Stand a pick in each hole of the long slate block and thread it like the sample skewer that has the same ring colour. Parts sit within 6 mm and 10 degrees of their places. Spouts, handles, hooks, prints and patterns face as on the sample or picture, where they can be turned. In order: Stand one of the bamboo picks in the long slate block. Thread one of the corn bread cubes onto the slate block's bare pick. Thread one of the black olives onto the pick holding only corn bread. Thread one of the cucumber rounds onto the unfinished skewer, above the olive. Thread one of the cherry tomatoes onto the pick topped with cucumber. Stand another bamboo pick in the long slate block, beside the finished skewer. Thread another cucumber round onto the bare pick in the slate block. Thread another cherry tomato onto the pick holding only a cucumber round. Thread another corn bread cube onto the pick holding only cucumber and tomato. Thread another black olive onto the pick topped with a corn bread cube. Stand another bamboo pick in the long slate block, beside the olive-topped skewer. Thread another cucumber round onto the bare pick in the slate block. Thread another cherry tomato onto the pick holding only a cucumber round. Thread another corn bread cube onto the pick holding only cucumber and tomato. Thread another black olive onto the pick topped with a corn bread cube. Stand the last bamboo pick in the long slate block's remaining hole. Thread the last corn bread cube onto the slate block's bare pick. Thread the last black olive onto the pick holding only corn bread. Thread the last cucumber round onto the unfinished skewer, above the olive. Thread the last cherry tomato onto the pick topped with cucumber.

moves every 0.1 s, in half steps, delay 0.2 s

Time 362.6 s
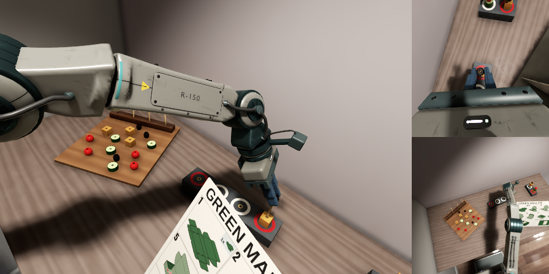C538 R549612336546587480459500409017e444537313

R500536500
R500536500
R500536500
R498534499
R499530497
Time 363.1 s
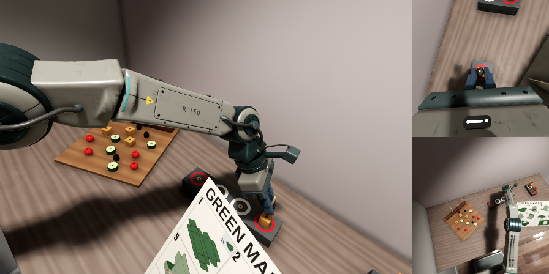C538 R548621336546587480459500409017e446541314

R501524498
R500514500
hold
hold
hold
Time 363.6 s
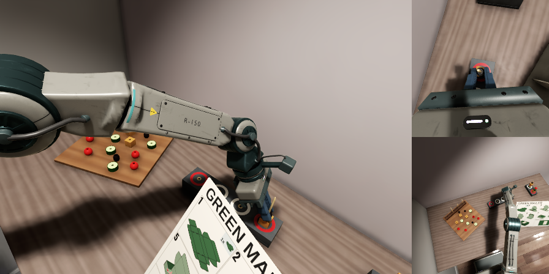C538 R548626336546587480459500409017e446543315

R500502500500500500526
R500500500
hold
R501496498
R501492498
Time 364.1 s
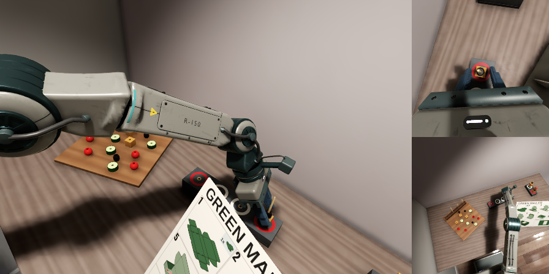C538 R548626336546587480459500409043e446543315

R496490503
R479480514
R458472528500502500500
R437474546
R426484559499504502500
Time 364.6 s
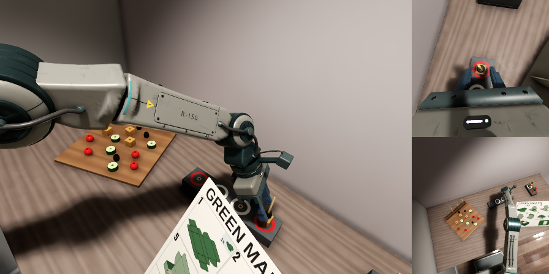C538 R542621340546587480459500409043e443537316

R423490566
R422494567500504500500
R421496565500504500500
R422496567500504500500
R424498568
